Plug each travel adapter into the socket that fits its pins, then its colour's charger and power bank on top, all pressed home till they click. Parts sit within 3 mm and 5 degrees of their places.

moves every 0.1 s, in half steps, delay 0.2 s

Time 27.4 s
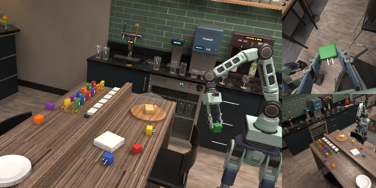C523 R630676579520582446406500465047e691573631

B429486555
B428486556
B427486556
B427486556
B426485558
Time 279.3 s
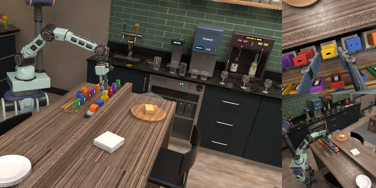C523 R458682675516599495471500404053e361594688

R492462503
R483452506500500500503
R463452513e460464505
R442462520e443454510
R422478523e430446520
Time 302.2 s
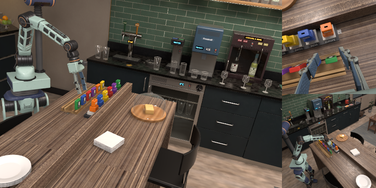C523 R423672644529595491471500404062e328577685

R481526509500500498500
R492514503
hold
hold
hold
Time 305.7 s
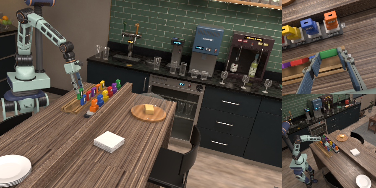C523 R419672652533594490470500404049e323573692

R553450578
R558462583
R558468585
R558476587
R560480587502500498500
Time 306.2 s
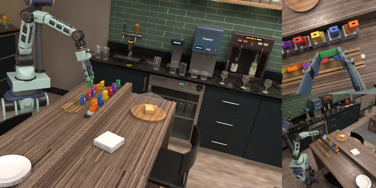C523 R434658673532594490470500404049e326571698

R560486589
R561490591
R561492591
R563496590
R562500588
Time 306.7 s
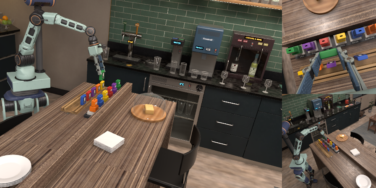C523 R450654698532594490470500405049e338575701

R560504589
R561506591
R560510589501500496500
R555518581
R548520568
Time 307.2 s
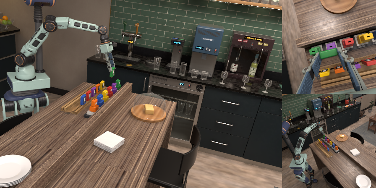C523 R467655722532594490470500405049e356583708

R535518550
R520514530
R508510513
R503508504
hold
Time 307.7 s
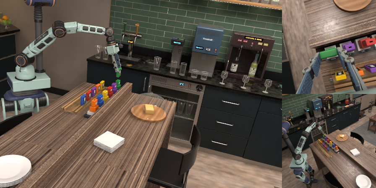C523 R476660737533594490470500405049e369593717

hold
hold
R500508498e503504492
R500516498
R499518496
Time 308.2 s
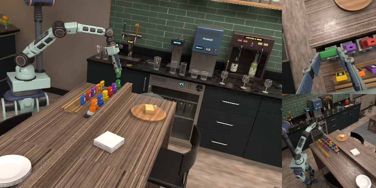C523 R476661737534594490470501405049e369593716

R498512500
R498508500
R500506500
R500508500
R500508500
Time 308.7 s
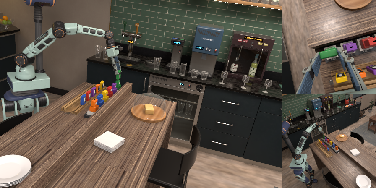C523 R476665736534594490470501405049e369593715

R500508500
R500508500
R500506500
hold
hold
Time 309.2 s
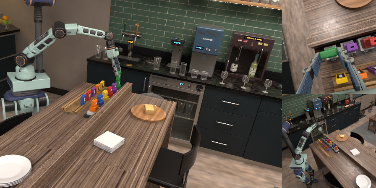C523 R476667737533594490470501405049e369593715

R500504500
R500510500
R500516500
R502526500500500502500
R504536499
R504546499
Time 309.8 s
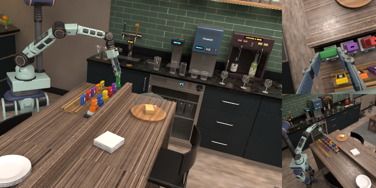C523 R476667737534594490470501405049e370594715

R504552499501500504500
R506556499
R504556497503500508500
hold
R502548498
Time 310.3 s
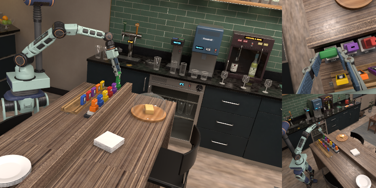C523 R476668737535593489470500405049e370594716

R502540498503500508500
R502526498503500506500
R500510498
R500502498503500504500
R500496498
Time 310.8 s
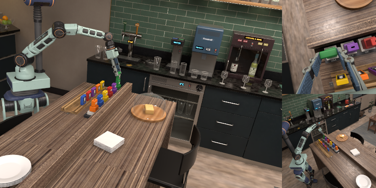C523 R476668737535593490470500404049e369593715

R498494498
R498494498500500502500
hold
hold
R498494500500500502513
hold
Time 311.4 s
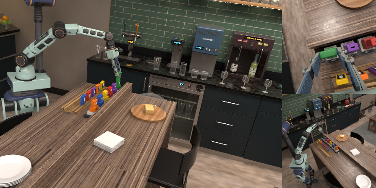C523 R477668737534594490470501404049e369593715

hold
hold
hold
hold
R498490500
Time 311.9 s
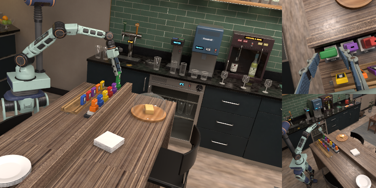C523 R476667737533594490470501404062e369594715

R496478501
R494458501
R492444497
R482444488
R467456476
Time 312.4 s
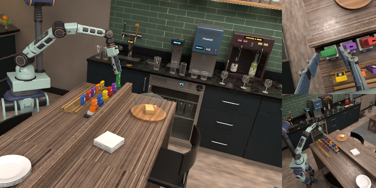C523 R476662737533594490470501405062e369592716

R448478461
R433500449
R426520441498498500500e425452466
R423532438
R421542438500500502500
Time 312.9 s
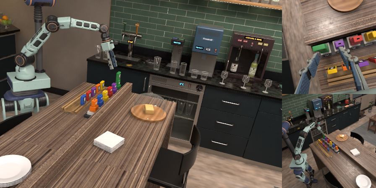C523 R463653727534594490471501404062e352580709

R424548442
R428556443
R434562446
R444566455499500504500
R457564467
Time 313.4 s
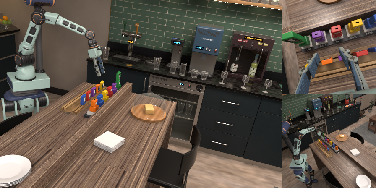C523 R444664712534594491471501404062e336573707

R475552479
R487534490
R496518497500500500500
hold
R500500500
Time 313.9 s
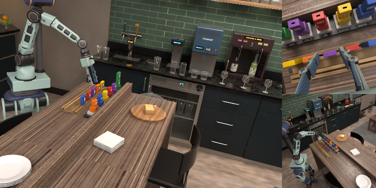C523 R434679704533594490471500404062e333571706

hold
R500500500
R500512502
R498528502
R498542502
R500548500
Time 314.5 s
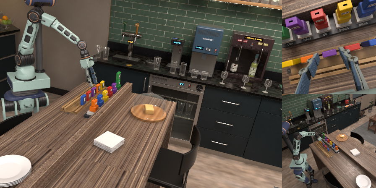C523 R433683704533594490471500404062e334572705

R500540500
R500526500
hold
hold
R500500500
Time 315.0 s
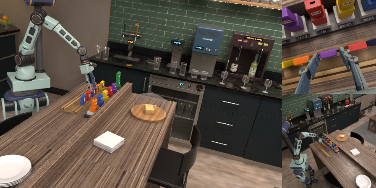C523 R433692704533594490471500404062e339574704

R500500500500500500460
R500500500500500500460
R500500500500500500460
R500500500500500500460
R500500500500500500490
R500500500500500500490
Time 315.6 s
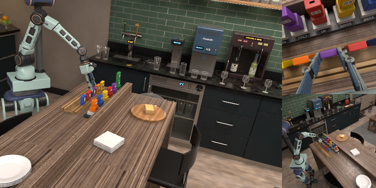C523 R433692704533594490471500404049e339574704

R500500500500500500490
hold
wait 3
R500494500
R500484500
R502468500
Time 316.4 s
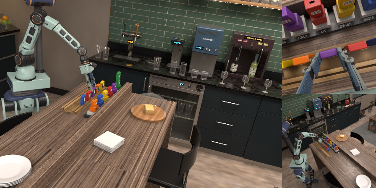C523 R433691704533594490471500404049e338574704

R502452502
R511436505
R521426507
R538426513
R551430517e521510491
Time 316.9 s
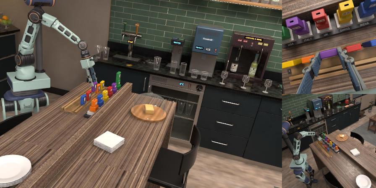C523 R436677705533594490471500404049e334572706

R563436522
R572446523
R580456526
R582468527
R578480526
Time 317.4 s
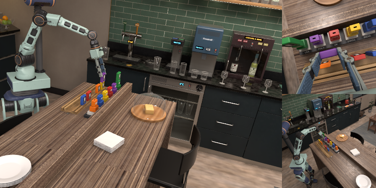C523 R451662710532594490471500404049e342575704

R570492523
R551502515502500498500
R530506510
R513506504
R504506501
